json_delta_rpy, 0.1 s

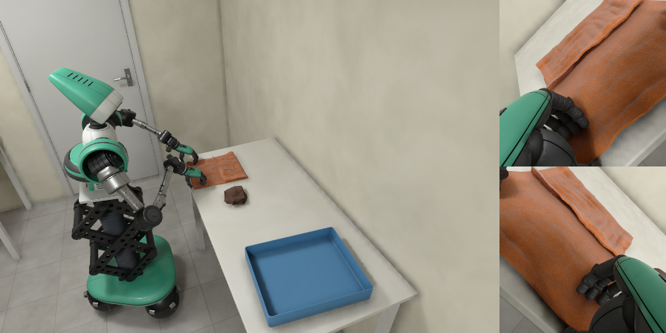R 439 -58 16, 5 1 -100, 99 16 5, 43, tips 15 18 124, 21 76 126, 4 76 125, -13 77 122, -28 78 109. L 450 152 16, 4 -1 -100, -98 20 -4, 43, tips 15 -18 125, 21 -76 125, 4 -76 125, -12 -76 122, -27 -78 109. Base. Camera 221 -1519 1123, 28 77 -57, 93 -36 -3

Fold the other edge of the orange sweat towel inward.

{"right": {"position": {"x": 1.3, "y": 0.0, "z": 0.5}, "grip": 0.35, "thumb": {"thumb_x": 0.0, "thumb_y": 2.5, "thumb_z": -0.1}, "index": {"index_x": 0.0, "index_y": -2.9, "index_z": 0.0}, "middle": {"middle_x": -0.2, "middle_y": -2.3, "middle_z": -0.2}, "ring": {"ring_x": 0.0, "ring_y": -2.5, "ring_z": 0.0}, "little": {"little_x": 0.0, "little_y": -3.0, "little_z": 0.0}}, "left": {"position": {"x": 0.8, "y": -0.2, "z": 0.6}, "grip": 0.35, "thumb": {"thumb_x": -0.1, "thumb_y": -2.9, "thumb_z": -0.1}, "index": {"index_x": 0.0, "index_y": 2.5, "index_z": 0.0}, "middle": {"middle_x": 0.0, "middle_y": 2.0, "middle_z": 0.0}, "ring": {"ring_x": 0.0, "ring_y": 2.5, "ring_z": 0.0}, "little": {"little_x": 0.0, "little_y": 2.5, "little_z": 0.0}}}
